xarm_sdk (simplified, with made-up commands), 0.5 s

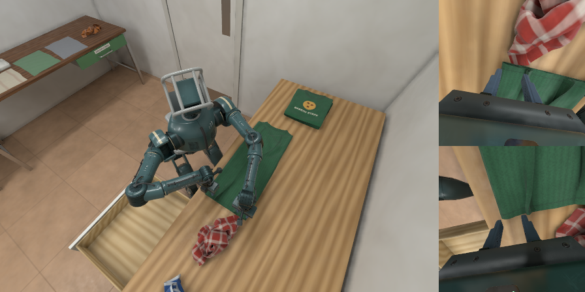R 352 -124 865, 0 -1 -100, 93 36 0, 40. L 554 -53 865, 0 -1 -100, -93 -36 0, 43. Base. Camera 748 -298 1902, -48 31 -82, 59 81 -4
right.set_servo_cartesian([351.8, -124.3, 865.2, -179.9, 0.3, 110.9])
right.set_gripper_position(309)
left.set_servo_cartesian([553.5, -52.7, 865.2, -180.0, -0.7, -68.8])
left.set_gripper_position(329)
base.move(0.0, 0.0, 0.0)

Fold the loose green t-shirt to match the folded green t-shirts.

right.set_servo_cartesian([352.0, -121.8, 851.3, -179.9, 0.3, 110.9])
left.set_servo_cartesian([548.9, -50.8, 850.4, -179.9, -0.8, -68.8])
left.set_gripper_position(306)
base.move(0.1, -0.1, 0.0)
